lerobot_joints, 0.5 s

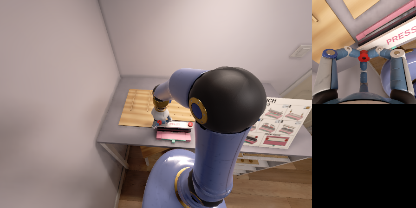R joints -49 12 -22 129 7 40 173, 357 163 97, 1 1 -100, -87 -49 -1, 21, tips 0 -19 132, 15 9 132, -17 9 132. Torso joints 597. Base. Head 5 52. Camera 15 157 705, 62 5 -78, 8 -100 0
{"j1.pos": -48.6, "j2.pos": 11.5, "j3.pos": -21.6, "j4.pos": 128.8, "j5.pos": 6.7, "j6.pos": 40.3, "j7.pos": 172.8, "grip.pos": 15, "thumb_x.pos": 0.0, "thumb_y.pos": -18.9, "thumb_z.pos": 132.3, "index_x.pos": 15.4, "index_y.pos": 9.0, "index_z.pos": 132.1, "middle_x.pos": -16.8, "middle_y.pos": 8.8, "middle_z.pos": 132.3, "t1.pos": 596.8, "forward.pos": 0.0, "left.pos": 0.0, "turn_left.pos": 0.0, "pan.pos": 4.5, "tilt.pos": 51.7}

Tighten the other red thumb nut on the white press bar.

{"j1.pos": -48.8, "j2.pos": 11.6, "j3.pos": -21.8, "j4.pos": 128.8, "j5.pos": 6.8, "j6.pos": 40.2, "j7.pos": 172.9, "grip.pos": 21, "thumb_x.pos": 0.0, "thumb_y.pos": -23.5, "thumb_z.pos": 132.4, "index_x.pos": 20.2, "index_y.pos": 11.5, "index_z.pos": 132.5, "middle_x.pos": -21.0, "middle_y.pos": 10.8, "middle_z.pos": 132.6, "t1.pos": 596.8, "forward.pos": 0.0, "left.pos": 0.0, "turn_left.pos": 0.0, "pan.pos": 4.5, "tilt.pos": 51.6}
